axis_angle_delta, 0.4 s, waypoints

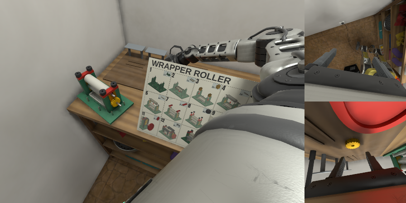R 531 -469 879, 68 26 -68, -39 92 -4, 62. L 263 307 1148, 0 0 -100, 0 -100 0, 110. Base. Head -40 51. Camera 98 -49 1344, 48 -40 -78, -64 -77 0

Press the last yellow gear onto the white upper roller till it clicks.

right position: -0.3 -0.3 -1.0; rotation: 0.80 0.25 -0.55 2.6
left position: 0.0 0.0 0.0
base: 0.0 0.0 0.0
